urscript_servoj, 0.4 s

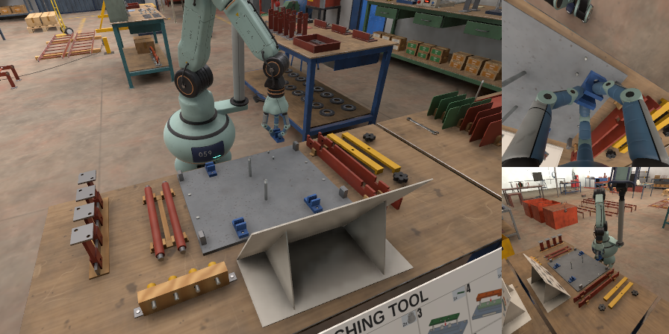R joints -40 9 128 -8 37 -44, 267 228 122, 0 0 -100, 0 100 0, 20, tips 0 -11 145, 19 10 145, -19 10 145. Torso joints 279. Base. Camera 1167 -202 676, -76 27 -58, 36 93 -4
servoj([-0.6911, 0.1559, 2.2351, -0.1385, 0.6543, -0.7766])
rq_move(220)
set_thumb([0.000, -0.011, 0.145])
set_index([0.019, 0.010, 0.145])
set_middle([-0.019, 0.010, 0.145])
set_torso([0.279])
set_base([0.000, 0.000, 0.0000])

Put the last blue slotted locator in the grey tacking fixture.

servoj([-0.6924, 0.1577, 2.2310, -0.1385, 0.6575, -0.7756])
rq_move(246)
set_thumb([0.000, 0.000, 0.140])
set_index([-0.005, 0.002, 0.132])
set_middle([0.006, 0.000, 0.131])
set_base([-0.007, -0.021, -0.0007])
